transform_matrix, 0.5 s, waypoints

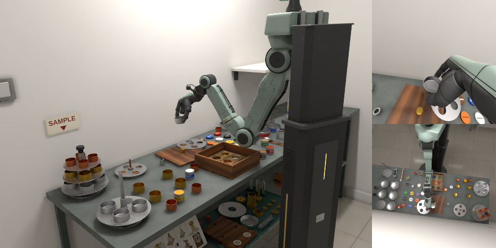R 544 277 202, -2 37 -93, 100 6 0, 32, tips 20 22 149, 20 93 150, 8 54 76, -14 51 67. Camera -949 967 657, 86 -42 -28, -44 -89 -4
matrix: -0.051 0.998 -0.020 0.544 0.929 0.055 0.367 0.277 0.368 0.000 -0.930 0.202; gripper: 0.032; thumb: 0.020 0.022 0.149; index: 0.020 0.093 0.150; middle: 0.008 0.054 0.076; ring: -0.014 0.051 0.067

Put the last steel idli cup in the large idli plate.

matrix: -0.406 0.899 -0.164 0.423 0.833 0.437 0.338 0.424 0.375 0.000 -0.927 0.201; gripper: 0.017; thumb: 0.020 0.031 0.147; index: 0.021 0.083 0.149; middle: 0.008 0.053 0.076; ring: -0.014 0.051 0.068
